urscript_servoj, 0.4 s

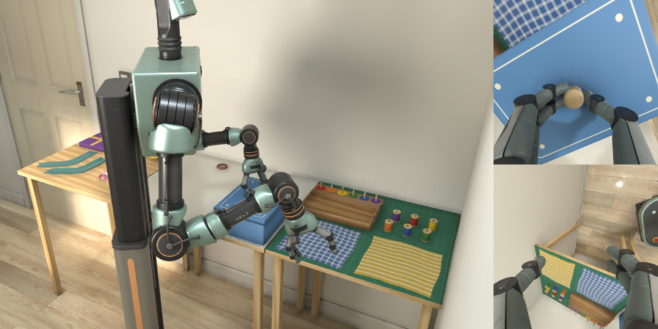R joints -11 12 128 10 -91 -153, 434 -269 1029, 42 0 -91, -85 34 -40, 92, tips 0 -55 146, 12 54 147, -12 54 147. L joints -21 15 121 22 -92 35, 322 255 932, 8 -14 -99, -90 -44 -2, 18, tips 0 17 145, 12 -18 146, -12 -19 146. Torso joints 896. Base. Camera 148 -1288 1819, 8 89 -44, 100 -9 0
servoj([-0.1963, 0.2132, 2.2280, 0.1742, -1.5813, -2.6667]) # right
rq_move(70) # right
set_thumb([0.000, -0.055, 0.146]) # right
set_index([0.012, 0.054, 0.147]) # right
set_middle([-0.012, 0.054, 0.147]) # right
servoj([-0.3703, 0.2689, 2.1039, 0.3759, -1.6115, 0.6074]) # left
rq_move(218) # left
set_thumb([0.000, 0.017, 0.145]) # left
set_index([0.012, -0.018, 0.146]) # left
set_middle([-0.012, -0.019, 0.146]) # left
set_torso([0.896])
set_base([0.000, 0.000, 0.0000])

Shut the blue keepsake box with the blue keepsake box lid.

rq_move(69) # right
servoj([-0.3718, 0.2618, 2.0937, 0.3693, -1.6017, 0.5999]) # left
rq_move(248) # left
set_thumb([0.000, -0.002, 0.137]) # left
set_index([0.012, -0.002, 0.140]) # left
set_middle([-0.012, -0.002, 0.140]) # left
set_base([0.000, 0.000, 0.0002])
